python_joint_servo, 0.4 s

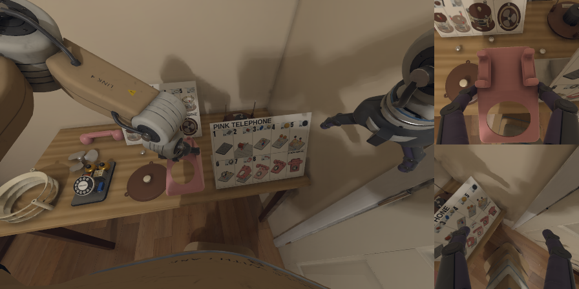R joints 155 18 -114 137 -77 28 -31, 323 -273 1220, 37 -37 -85, -71 -71 0, 126, tips 0 -74 146, 0 74 147. L joints 109 8 -121 117 -71 -21 -58, 415 166 1003, 46 12 -88, 24 -97 0, 98, tips 0 59 146, 0 -56 147. Torso joints 595. Base. Camera 94 4 1460, 64 6 -77, 9 -100 0
right.servo_j([2.706, 0.306, -1.984, 2.399, -1.342, 0.489, -0.537])
right.gripper.move(0.126)
right.move_thumb(0.000, -0.074, 0.146)
right.move_index(0.000, 0.074, 0.147)
left.servo_j([1.894, 0.133, -2.114, 2.041, -1.243, -0.362, -1.017])
left.gripper.move(0.098)
left.move_thumb(0.000, 0.059, 0.146)
left.move_index(0.000, -0.056, 0.147)
torso.move(0.595)
base.move(0.000, 0.000, 0.000)

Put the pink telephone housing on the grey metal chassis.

right.servo_j([2.706, 0.297, -1.980, 2.394, -1.341, 0.493, -0.534])
left.servo_j([1.895, 0.141, -2.116, 2.047, -1.241, -0.366, -1.020])
left.gripper.move(0.083)
left.move_thumb(0.000, 0.012, 0.139)
left.move_index(0.000, 0.010, 0.128)
base.move(0.000, 0.047, -0.016)
